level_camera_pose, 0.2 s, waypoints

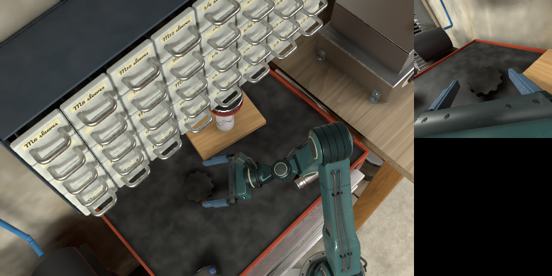R -91 1233 443, -93 38 0, 0 0 100, 110. Camera 1277, -7 90 42, 100 7 0
R477808361407538500500500600110

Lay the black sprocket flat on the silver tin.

R473812361407538500500500600110
